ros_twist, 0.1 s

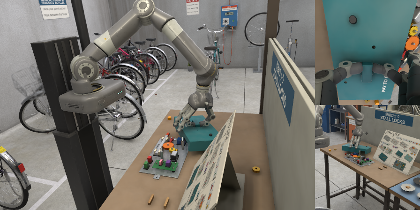R 541 165 74, -14 -11 -98, -76 -62 18, 17, tips 0 -21 157, 30 98 176, 0 19 159, -30 98 176. Base. Camera 874 -759 599, -47 80 -38, 88 47 -10

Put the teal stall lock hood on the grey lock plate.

twist: {linear: {x: -0.003, y: -0.001, z: 0.015}, angular: {x: 0.07, y: -0.17, z: 0.00}}
gripper: {position: 0.003}
thumb: {thumb_x: 0.000, thumb_y: 0.000, thumb_z: 0.000}
index: {index_x: 0.000, index_y: 0.000, index_z: 0.000}
middle: {middle_x: 0.000, middle_y: 0.000, middle_z: 0.000}
ring: {ring_x: 0.000, ring_y: 0.000, ring_z: 0.000}
cmd_vel: {linear: {x: 0.000, y: 0.000}, angular: {z: 0.00}}
